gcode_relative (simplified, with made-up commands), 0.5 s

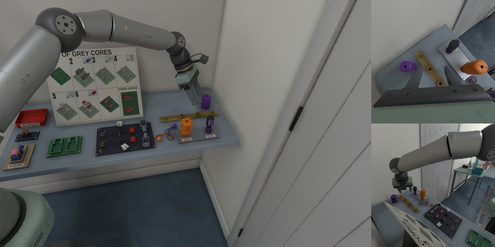R 593 -444 103, -11 -43 -90, -97 23 1, 58. Base. Camera -150 -444 617, 75 4 -66, 10 -99 5

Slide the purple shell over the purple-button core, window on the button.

G91 G1 X72.2 Y-27.5 Z-17.1 A-2.3 B0.3 C19.2 S57.5
